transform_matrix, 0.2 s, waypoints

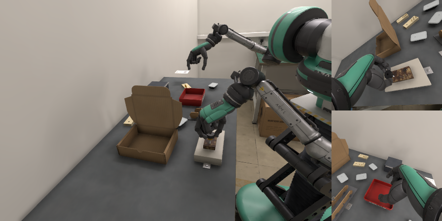R 346 -472 183, 26 40 -88, 85 -52 1, 38, tips 15 10 124, 15 83 125, 6 44 75, -10 40 66, -21 39 60. L 459 -49 85, 0 1 -100, -95 30 0, 22, tips 15 -27 124, 24 -64 125, 6 -64 125, -10 -43 56, -22 -42 51. Base. Camera 680 405 463, -15 -86 -49, -97 22 -9
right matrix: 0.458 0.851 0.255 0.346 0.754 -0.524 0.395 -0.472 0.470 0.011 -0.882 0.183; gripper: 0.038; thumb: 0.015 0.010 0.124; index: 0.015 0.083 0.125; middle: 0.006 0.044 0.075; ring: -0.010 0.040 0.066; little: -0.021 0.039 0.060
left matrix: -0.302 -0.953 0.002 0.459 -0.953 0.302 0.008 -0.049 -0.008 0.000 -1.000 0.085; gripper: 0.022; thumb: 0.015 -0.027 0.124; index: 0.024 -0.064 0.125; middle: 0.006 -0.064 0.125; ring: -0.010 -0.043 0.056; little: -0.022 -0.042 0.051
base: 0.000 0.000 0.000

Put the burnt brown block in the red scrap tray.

right matrix: 0.458 0.852 0.254 0.374 0.754 -0.523 0.397 -0.455 0.471 0.010 -0.882 0.240; index: 0.015 0.084 0.125; ring: -0.010 0.040 0.065
left matrix: -0.344 -0.935 0.090 0.465 -0.939 0.342 -0.037 -0.040 0.004 -0.097 -0.995 0.108; gripper: 0.007; thumb: 0.017 -0.045 0.119; index: 0.022 -0.055 0.122; middle: 0.006 -0.056 0.122; little: -0.021 -0.041 0.051
